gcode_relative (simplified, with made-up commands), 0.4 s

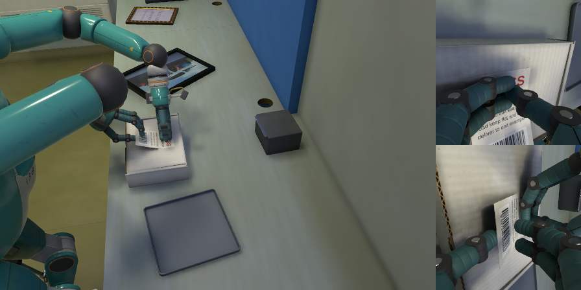R 407 126 94, 72 -12 -68, 67 -11 73, 16, tips 0 -19 145, 12 14 147, -12 14 147. L 487 111 70, -9 -52 -85, -16 -83 53, 0, tips 0 6 145, 12 -1 144, -12 -3 144. Base. Camera 360 -697 787, 25 68 -69, 94 -35 -1

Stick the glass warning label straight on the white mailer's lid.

T1 G91 G1 X-5.3 Y1.2 Z3.5 A0.3 B0.5 C0.0 S14.3
T1 M100 (thumb) 0.0 1.2 1.1
T2 G91 G1 X0.0 Y0.1 Z-1.5 A0.0 B0.0 C0.0 S0.1
T2 M100 (thumb) 0.0 2.1 0.1
